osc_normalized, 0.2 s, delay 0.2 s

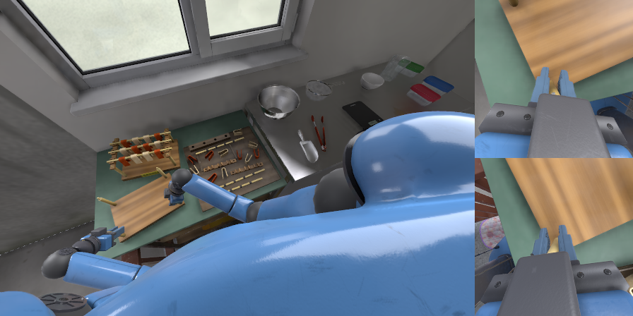R 401 183 72, 4 47 -88, 100 -10 0, 18. L 362 424 72, 45 -18 -88, -37 -93 1, 18. Base. Camera 92 -26 827, 47 -19 -86, -38 -92 0

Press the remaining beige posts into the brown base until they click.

[-0.002, 0.001, -0.010, 0.000, 0.000, 0.000, 1.00, 0.002, -0.006, -0.011, 0.000, 0.000, 0.000, 1.00, 0.000, 0.000, 0.000]
